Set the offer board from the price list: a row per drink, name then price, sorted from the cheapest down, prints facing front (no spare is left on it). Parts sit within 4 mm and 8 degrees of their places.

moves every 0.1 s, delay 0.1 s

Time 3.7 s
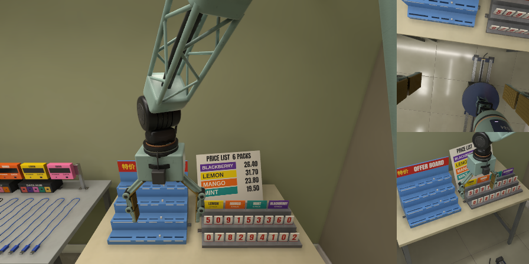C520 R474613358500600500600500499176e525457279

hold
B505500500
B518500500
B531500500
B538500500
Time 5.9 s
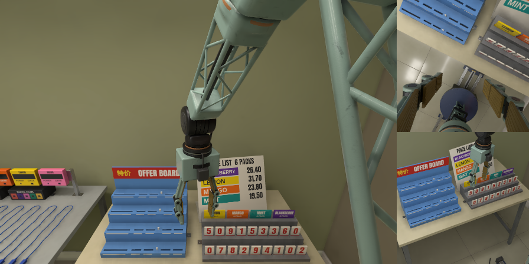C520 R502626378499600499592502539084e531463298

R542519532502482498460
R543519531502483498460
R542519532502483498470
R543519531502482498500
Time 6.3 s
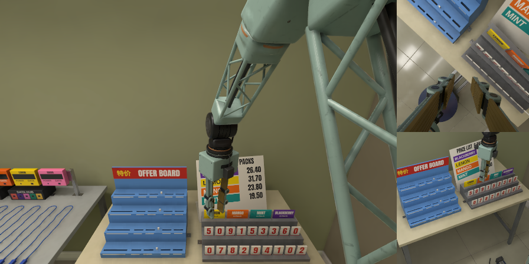C520 R520634392498600499578502562026e538468312

R542519531502482498500
R542518532502482498500
R542519532502482498500
R542519531502482498500
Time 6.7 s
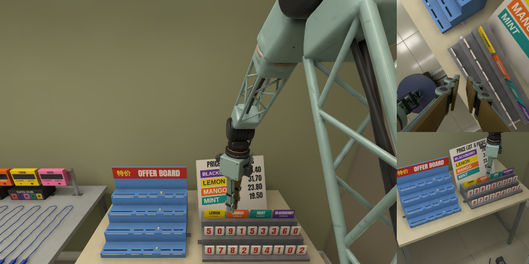C520 R539642406498600499557502582018e546475325

R542519531502482498500
R542519532502482498500
R542520532502483499500
R542520531502483499500
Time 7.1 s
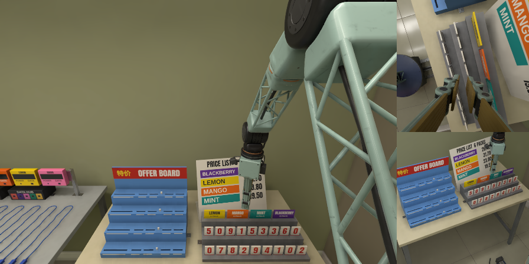C520 R558651419499600498533502594018e557485338

R541521530502483498500
R536520527502484498500
R529518523502486498500
R520515516502490498500
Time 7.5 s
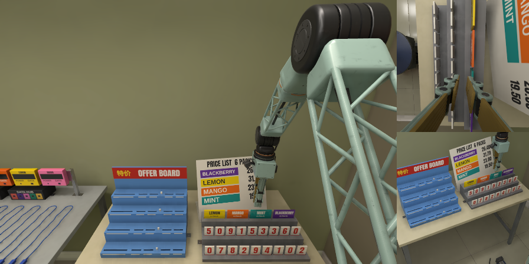C520 R575660432498600498508502600018e566495349

R511512509502494499500
R505506504
hold
hold
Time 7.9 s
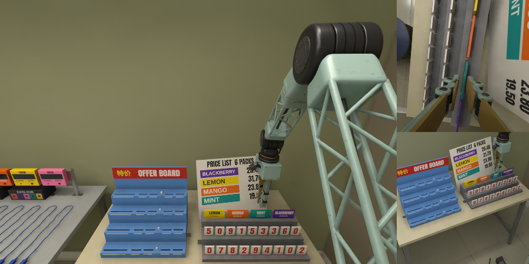C520 R580664435499600499500501600018e567497352

R499500500501500499500
hold
R500501500
R503505501
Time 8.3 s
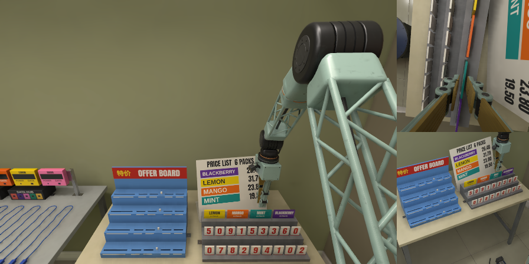C520 R579664435500600500500500600018e567497352

R504512502
R505520503
R504525502
R502524501
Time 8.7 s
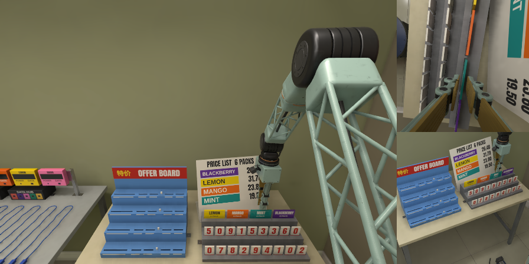C520 R581670436500600500500500600018e569502356

R500519501
R500514500
R500511499
R500506500
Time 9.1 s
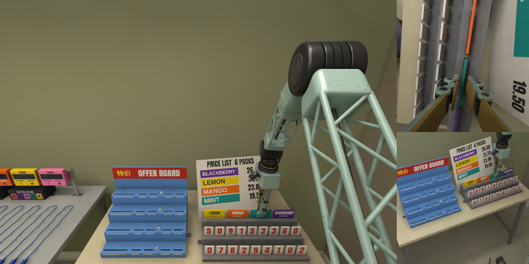C520 R581679436500600500500500600018e569506360

R500501500
hold
hold
R500500500500500500482
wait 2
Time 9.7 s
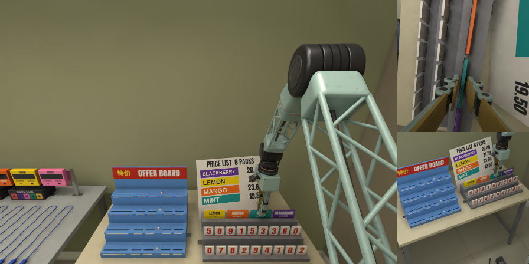C520 R581680436500600500500500600018e569506360

hold
hold
hold
hold
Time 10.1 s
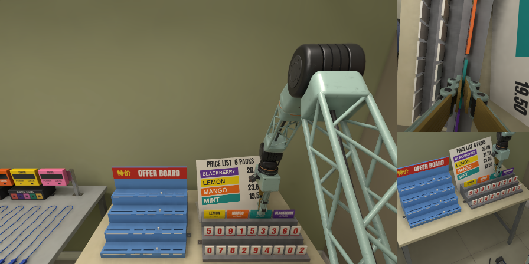C520 R581680436500600500500500600004e569506360

hold
R500492500
R500483500
R499470500
R498460500
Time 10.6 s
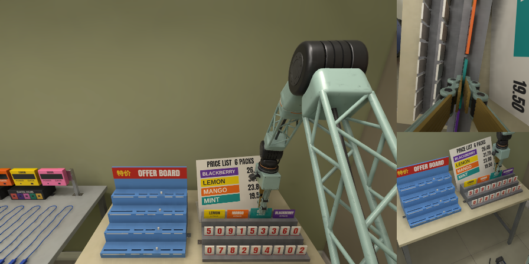C520 R581674436500600500500500600004e569502356

R494452500
R490450501
R482452502
R474455502
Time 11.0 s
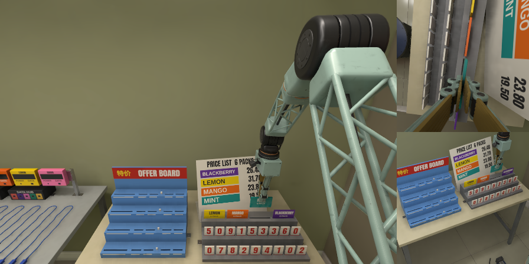C520 R578653437500600501500499600004e565491345

R463466503
R455478503
R449489504
R447496504
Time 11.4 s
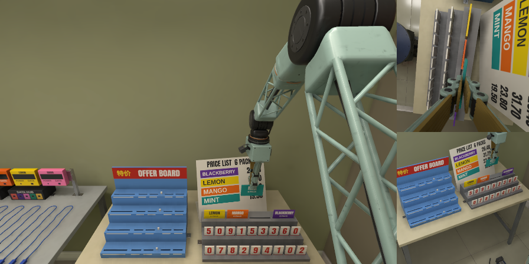C520 R561640438501600500500500600004e554487341

R446500504
R447501504
R447500504
R447499504
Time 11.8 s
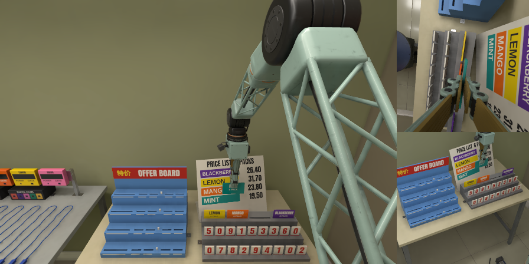C520 R537639440501600500500500600004e542488343

R447499503
R447500504
R447500504
R447500504
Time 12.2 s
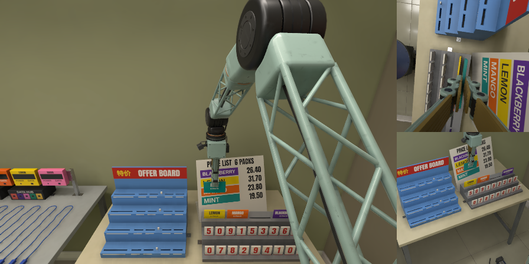C520 R514639442501600500500500600004e529491344

R447499504
R446499504
R447500503
R447500504
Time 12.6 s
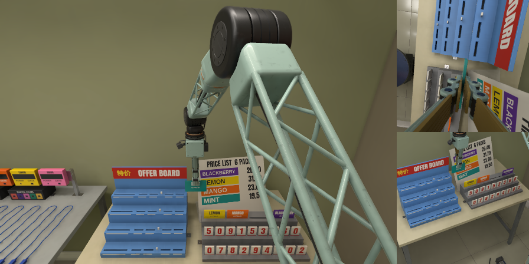C520 R490639443501600500500500600004e517495346

R447500504
R447500503
R448500504
R448500504
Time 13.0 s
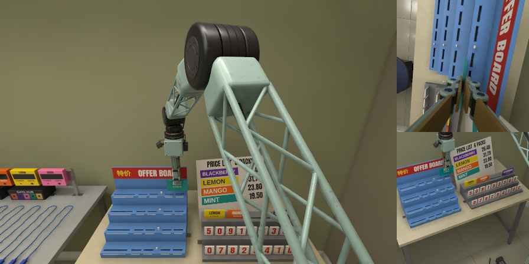C520 R466638445501600499500501600004e504502348

R447501504
R446501504
R447501503
R447502503
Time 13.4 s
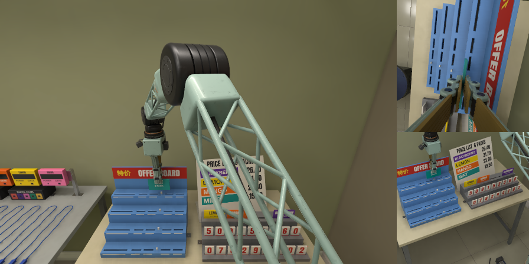C520 R443638447501600499500501600004e491511351

R447503504
R448504504
R448505504
R449507504
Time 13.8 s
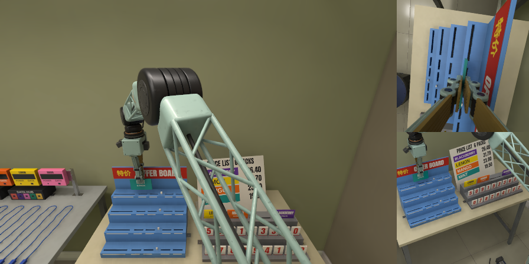C520 R419639448501600499500501600004e477524353

R456511504
R465513503
R479513502
R491512501
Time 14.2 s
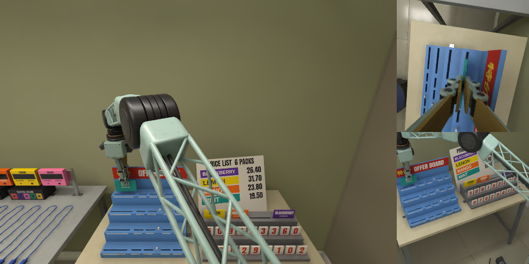C520 R401644450501600499500501600004e467537356

R498507501
hold
hold
hold
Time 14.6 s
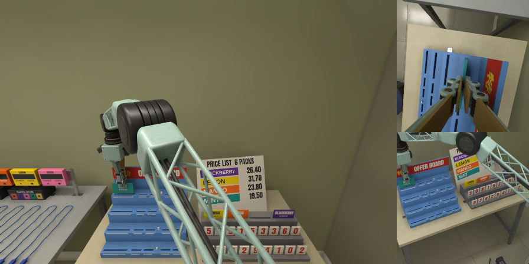C520 R400647450500600500500500600004e467537356

R501503500
R501506500
R500509501
R500511500
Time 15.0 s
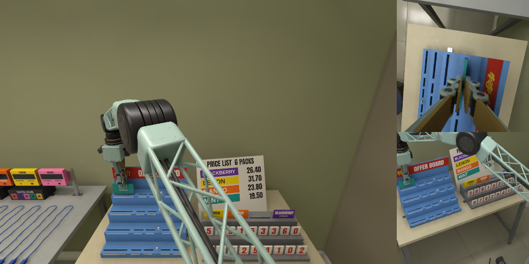C520 R400649450500600500500500600004e467537356

R500510500
R500507500
hold
hold
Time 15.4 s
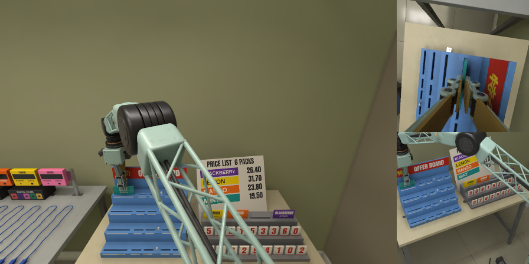C520 R400652450500600500500500600004e467538357

R500501499
hold
R500501500500500500512
R500501500
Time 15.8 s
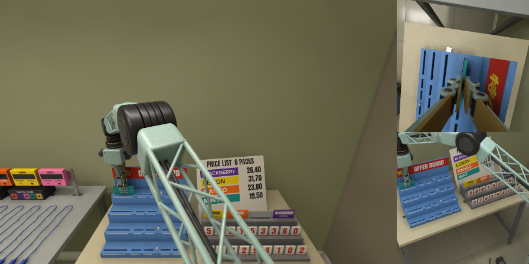C520 R400652450500600501500499600004e467538357

hold
hold
hold
hold
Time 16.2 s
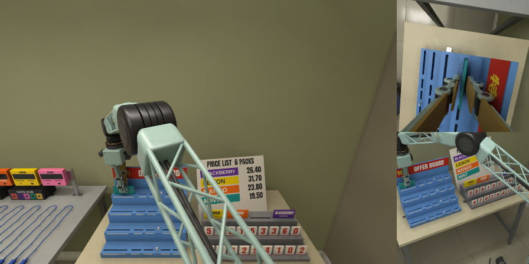C520 R400652450500600500500500600018e467538357

R500498500
R500491500
R501482500
R507476498
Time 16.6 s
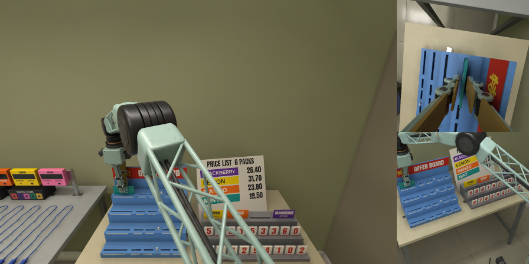C520 R400650450500600500500500600018e467537356

R516475497
R532480494
R545489491
R552497490
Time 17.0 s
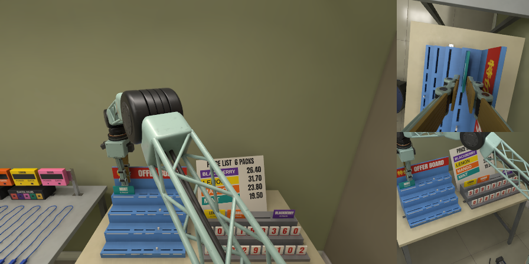C520 R410641448499600501500499600018e476523352

R552502489
R553507490
R553509490
R553510490
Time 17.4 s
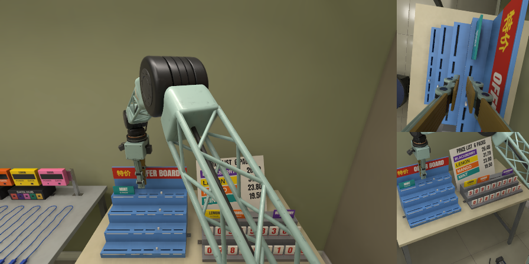C520 R434642443498600501500499600018e490509348

R553510489
R552510489
R553511490
R553511491
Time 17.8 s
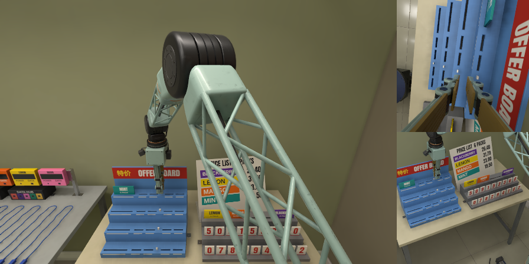C520 R457647438498600501500499600018e502500346

R552511490499500498506
R552511490
R552511489
R552512489
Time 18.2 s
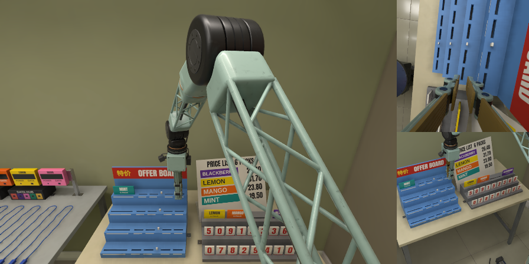C520 R480652434499600501500499600024e514495345

R551512490
R552513490
R552514490
R552514490
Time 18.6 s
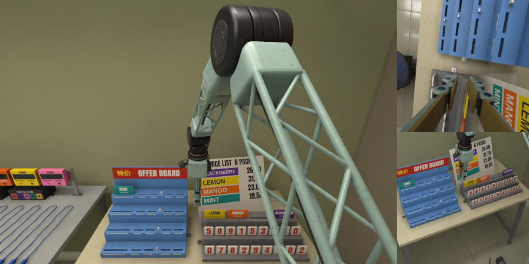C520 R504658429499600501500499600024e526492345

R551515490
R550517490
R549518491
R549520491
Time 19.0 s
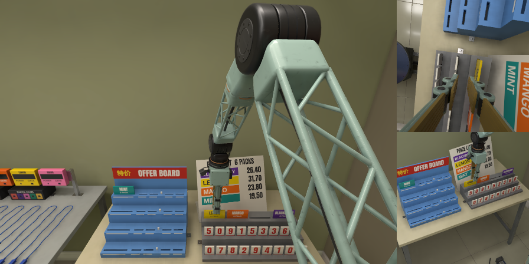C520 R526665424499600501500499600024e538492347

R548522490
R545526491
R539530492
R526532495
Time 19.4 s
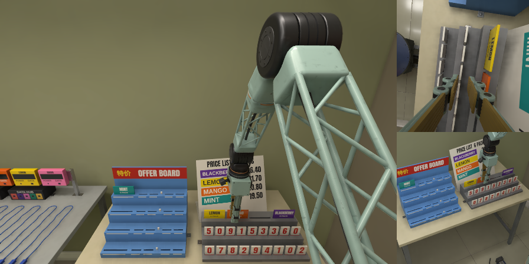C520 R547676420498600500500500600024e550496352

R514530498
R504524500
R501517500
R499508500
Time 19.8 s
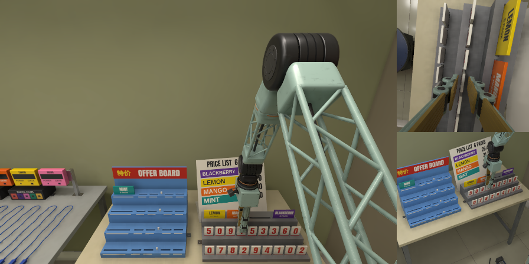C520 R553688419499600500500500600024e552503359

R500502500
hold
hold
R499500500500500500476
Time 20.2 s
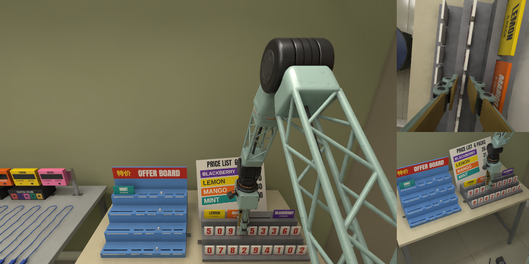C520 R553689419500600500500500600024e552503359

hold
R500500500
hold
hold
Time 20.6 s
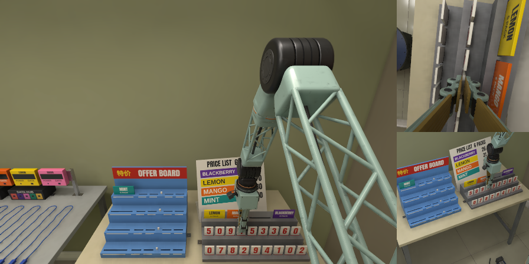C520 R553689419500600500500500600005e552503359

hold
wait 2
R500492500
R500482500
R499467500
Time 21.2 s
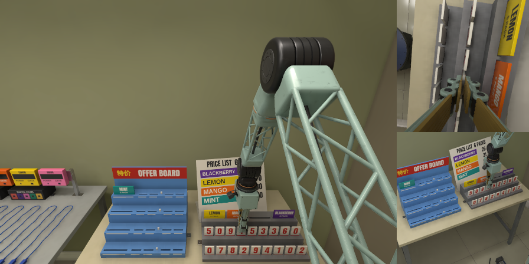C520 R553687419500600500500500600004e552501356

R497457501
R493450501
R488449503
R478452506
